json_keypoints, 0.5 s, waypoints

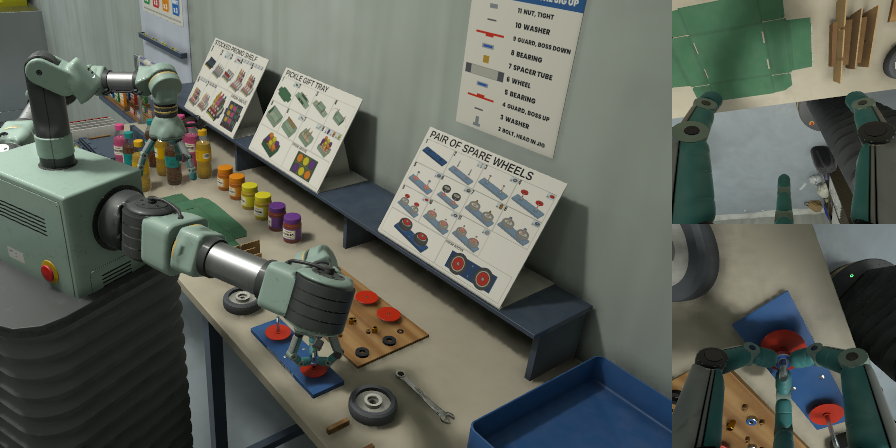R 261 -434 32, 0 0 -100, -14 99 0, 16, tips 0 -17 132, 13 8 133, -14 7 133. L 478 192 250, 0 0 -100, 0 -100 0, 142, tips 0 82 147, 71 -41 147, -71 -41 147. Base. Camera -640 -1026 923, 76 46 -46, 54 -84 4
{"right": {"points": [260.9, -434.2, 152.2, 263.4, -451.6, 32.2, 258.3, -416.3, 32.2], "thumb": [0.0, -16.7, 132.3], "index": [13.2, 7.7, 132.5], "middle": [-13.7, 7.2, 132.9]}, "left": {"points": [478.6, 191.3, 369.8, 478.4, 110.5, 249.6, 478.4, 272.6, 249.9], "thumb": [0.0, 82.0, 146.6], "index": [71.1, -41.0, 146.5], "middle": [-71.1, -41.0, 146.5]}, "base": [0.0, 0.0, 0.000]}

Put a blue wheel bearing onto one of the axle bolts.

{"right": {"points": [260.7, -433.3, 140.3, 262.1, -443.9, 20.3, 259.1, -423.1, 20.3], "thumb": [0.0, -12.7, 129.3], "index": [6.5, 5.4, 128.5], "middle": [-9.4, 2.5, 128.7]}, "left": {"points": [478.3, 191.3, 369.9, 478.2, 110.4, 249.9, 478.2, 272.5, 250.0]}, "base": [-0.2, 0.3, 0.000]}
